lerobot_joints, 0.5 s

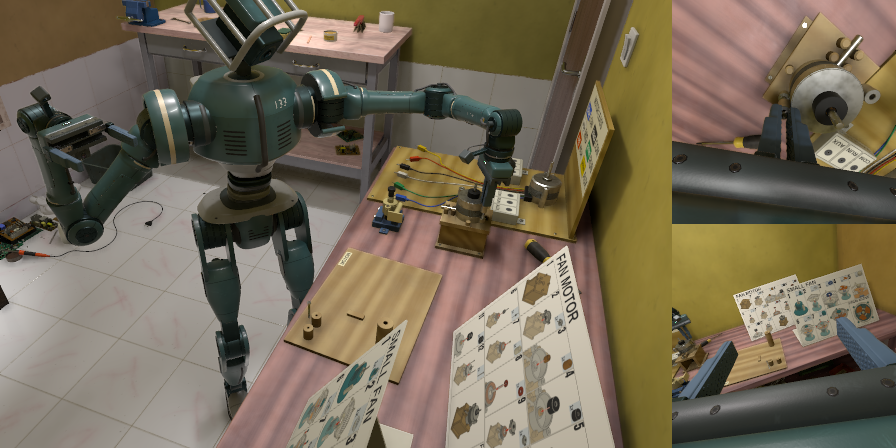R joints 2 43 76 139 -69 86 -1, 282 -352 380, 85 53 -7, 53 -85 -2, 110. L joints 87 73 -76 84 -92 101 -103, 454 484 163, 1 0 -100, -92 40 0, 8. Torso joints 474. Base. Camera 1212 -329 804, -73 37 -57, 44 90 3
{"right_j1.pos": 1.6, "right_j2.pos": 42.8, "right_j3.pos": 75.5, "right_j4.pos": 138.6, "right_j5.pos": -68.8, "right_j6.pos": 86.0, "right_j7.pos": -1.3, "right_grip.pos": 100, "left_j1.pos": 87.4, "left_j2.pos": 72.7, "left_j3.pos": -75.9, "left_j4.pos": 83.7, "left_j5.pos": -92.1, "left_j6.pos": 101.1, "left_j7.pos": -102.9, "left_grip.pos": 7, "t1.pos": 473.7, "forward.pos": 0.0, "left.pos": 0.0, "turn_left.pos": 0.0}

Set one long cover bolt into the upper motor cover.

{"right_j1.pos": 1.6, "right_j2.pos": 42.8, "right_j3.pos": 75.5, "right_j4.pos": 138.6, "right_j5.pos": -68.8, "right_j6.pos": 86.0, "right_j7.pos": -1.2, "right_grip.pos": 100, "left_j1.pos": 88.7, "left_j2.pos": 73.0, "left_j3.pos": -77.9, "left_j4.pos": 84.2, "left_j5.pos": -92.0, "left_j6.pos": 100.4, "left_j7.pos": -163.2, "left_grip.pos": 5, "t1.pos": 473.6, "forward.pos": 0.0, "left.pos": 0.0, "turn_left.pos": 0.0}
